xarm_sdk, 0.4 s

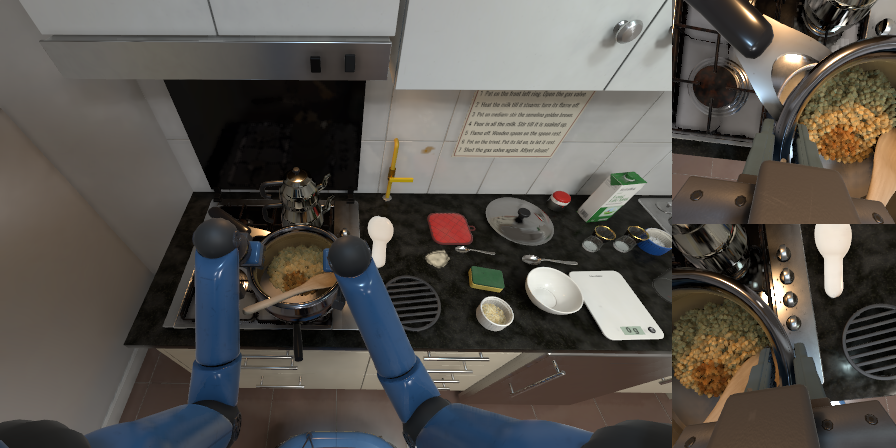R 513 -16 277, 49 3 -87, 2 -100 -2, 24. L 512 206 278, 36 -4 -93, -4 -100 2, 23. Base. Head 0 50. Camera 110 1 911, 64 0 -77, 0 -100 0
right.set_servo_cartesian([513.4, -16.1, 276.9, -178.6, -29.5, 0.5])
right.set_gripper_position(217)
left.set_servo_cartesian([512.2, 205.7, 277.7, 178.5, -21.4, -1.5])
left.set_gripper_position(211)
base.move(0.0, 0.0, 0.0)
head.move(0.1, 50.0)

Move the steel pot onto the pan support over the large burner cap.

right.set_servo_cartesian([527.4, 68.0, 278.5, -179.8, -30.1, 0.5])
right.set_gripper_position(0)
left.set_servo_cartesian([521.6, 290.0, 281.7, 179.9, -21.9, 0.7])
left.set_gripper_position(0)
head.move(0.2, 49.9)
